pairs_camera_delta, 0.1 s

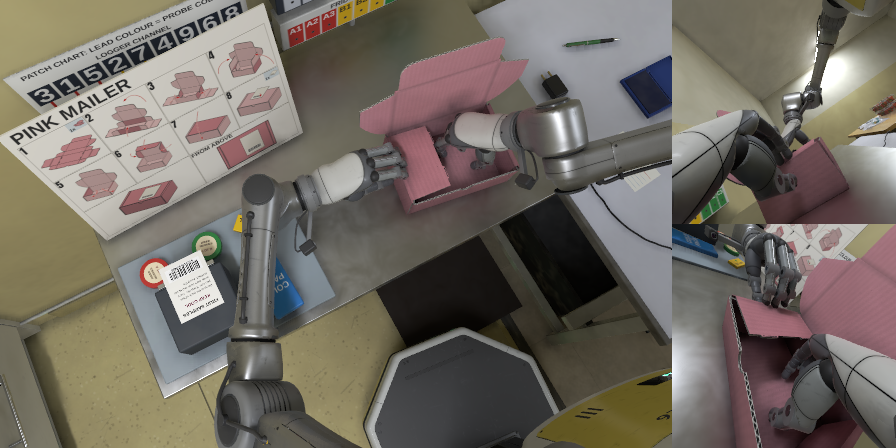R 233 -125 1033, 0 27 96, -90 -42 12, 30, tips 13 17 134, 17 80 135, 7 47 79, -11 43 71. L 105 -86 968, 76 -13 63, -53 43 73, 20, tips 15 -30 134, 24 -66 134, 7 -66 135, -12 -70 131. Base. Camera 975, 0 -28 -96

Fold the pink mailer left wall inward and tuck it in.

R: position x=+2 y=+3 z=+11 rotation rx=-0.1 ry=+0.3 rz=+0.2 grip=-1 thumb thumb_x=+0 thumb_y=+3 thumb_z=+0 index index_x=+0 index_y=+3 index_z=+1 middle middle_x=+0 middle_y=+0 middle_z=+0 ring ring_x=+0 ring_y=+0 ring_z=+0 | L: position x=+5 y=-4 z=-2 rotation rx=-2.9 ry=-6.4 rz=+1.9 grip=+5 thumb thumb_x=+0 thumb_y=+2 thumb_z=+0 index index_x=+0 index_y=-3 index_z=+0 middle middle_x=-1 middle_y=-5 middle_z=+1 ring ring_x=+0 ring_y=-3 ring_z=+0
